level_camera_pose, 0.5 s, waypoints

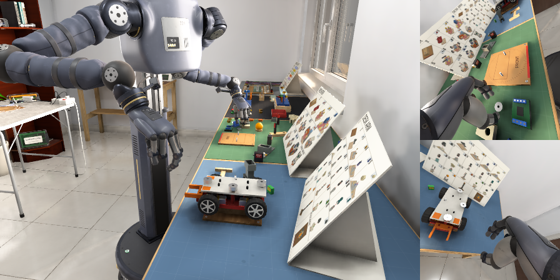R -112 274 624, 0 100 0, 86 0 -51, 36, tips 15 21 124, 24 72 125, 6 72 125, -10 40 66, -21 40 59. L 159 420 1480, 0 100 -1, -44 1 90, 38, tips 15 -20 125, 24 -74 125, 7 -73 125, -10 -40 66, -21 -39 60. Base. Camera 1216, 0 33 94, 100 0 0
R472569406500600500586500449036t500500500i500500500m500500500r500500500l500500500 L540605620500600499456501590038t500500500i500500500m500500500r500500500l500500500 B500500500

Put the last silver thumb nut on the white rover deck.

R472569406500600500586500449035t501500500i500501500l500500499 L539613620500600500456500590038t500501500
